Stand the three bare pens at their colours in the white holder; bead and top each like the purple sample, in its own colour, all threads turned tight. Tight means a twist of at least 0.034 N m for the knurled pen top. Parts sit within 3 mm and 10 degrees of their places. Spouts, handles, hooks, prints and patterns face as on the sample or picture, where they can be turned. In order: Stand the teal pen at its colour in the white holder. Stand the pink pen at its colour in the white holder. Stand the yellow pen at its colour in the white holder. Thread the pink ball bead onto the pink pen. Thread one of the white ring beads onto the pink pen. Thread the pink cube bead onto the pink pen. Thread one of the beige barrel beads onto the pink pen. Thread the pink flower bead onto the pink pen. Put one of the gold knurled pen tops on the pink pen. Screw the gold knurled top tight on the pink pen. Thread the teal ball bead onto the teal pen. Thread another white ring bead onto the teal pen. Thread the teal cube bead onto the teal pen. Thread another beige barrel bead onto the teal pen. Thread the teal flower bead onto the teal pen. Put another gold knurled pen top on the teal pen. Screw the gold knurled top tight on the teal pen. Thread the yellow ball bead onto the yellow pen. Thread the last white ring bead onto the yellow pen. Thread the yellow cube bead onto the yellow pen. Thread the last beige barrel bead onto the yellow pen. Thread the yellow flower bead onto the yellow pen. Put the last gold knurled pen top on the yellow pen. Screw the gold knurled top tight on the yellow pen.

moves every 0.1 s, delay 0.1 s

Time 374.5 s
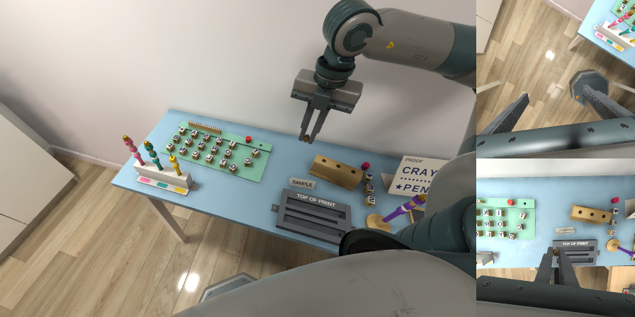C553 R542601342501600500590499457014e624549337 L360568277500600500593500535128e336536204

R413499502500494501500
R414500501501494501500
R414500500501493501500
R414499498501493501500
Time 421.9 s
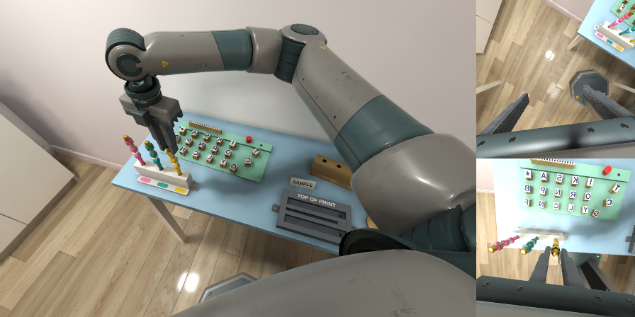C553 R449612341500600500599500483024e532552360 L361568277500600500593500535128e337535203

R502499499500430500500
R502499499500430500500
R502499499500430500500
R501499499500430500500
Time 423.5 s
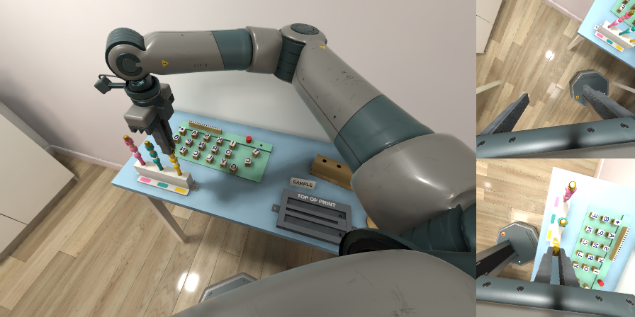C553 R449612341500600500529500596014e532552360 L361568277500600500593500535128e337535203

R502499499500570500495
R502499499500570500500
R501499500500570500500
R501499500500570500500
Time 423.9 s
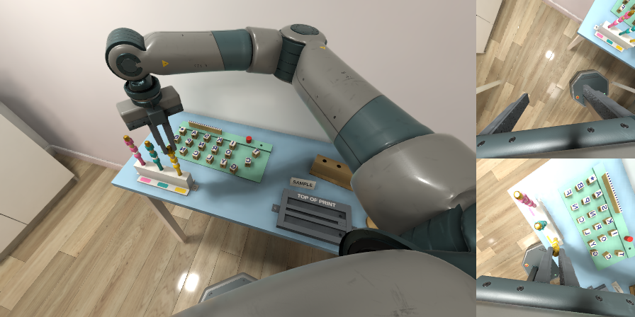C553 R449612341500600500593500538014e532553360 L361568277500600500593500535128e337535203

R501499499500570500500
R502500499501570500500
R502500499501570500500
R502499499500570500500
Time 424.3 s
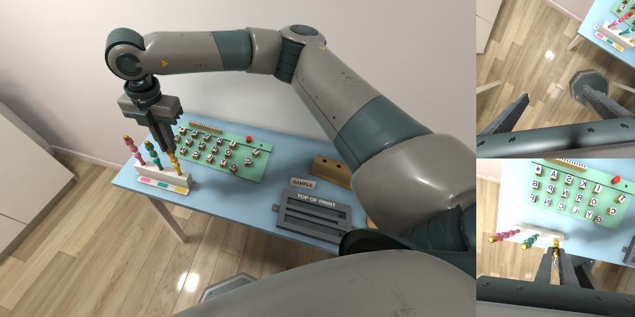C553 R449612341500600500592500460014e532553360 L361568277500600500593500535128e337535203

R502499500500570500500
R502499500500570500500
R502499499500570500500
R502499499500570500500e500499500
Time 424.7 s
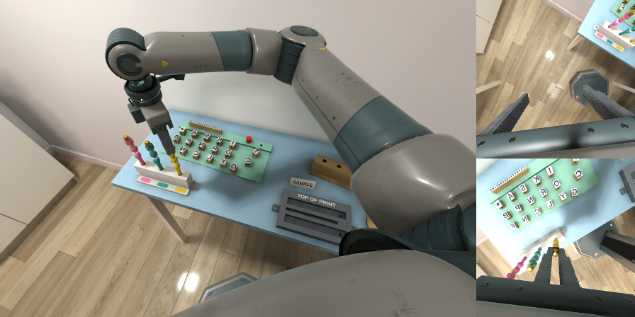C553 R449612341500600500545500411014e532553360 L361568277500600500593500535128e337535203

R501500499501570500500
R501500499500570500500
R501499499500570500500
R502499499500570500500
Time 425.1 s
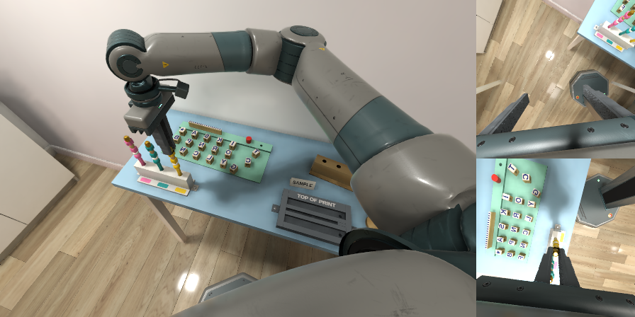C553 R449612341500600500468500405014e532553360 L361569277500600500593500535128e337535203

R502499500500570500500
R502500499500570500500
R501500499500570500500
R501500499500570500500
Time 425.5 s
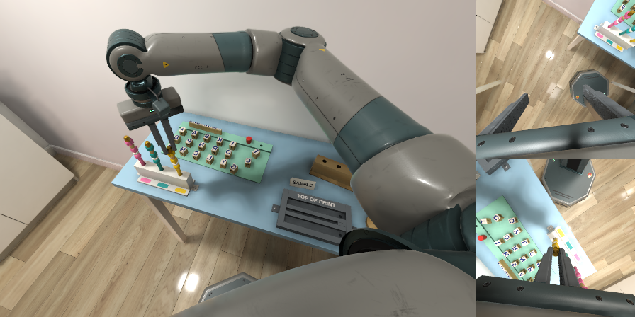C553 R449612341500600500406500466014e532554360 L361569277500600500593500535128e337535203

R501500499500570500500
R502500499500570500500
R502500499500570500500
R502500499500566500500e499498500
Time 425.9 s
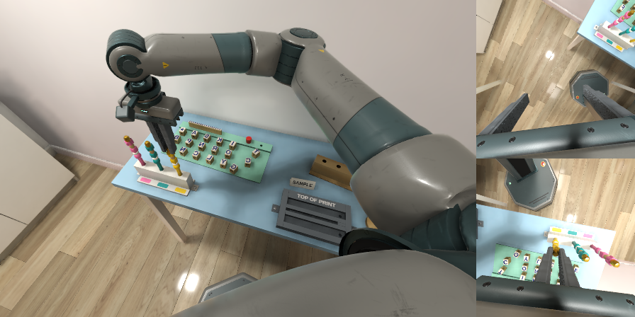C553 R449612341500600500410500543014e532554360 L361569277500600500593500535128e337535203

R501499499500548500500
R501499500500527500500
hold
hold
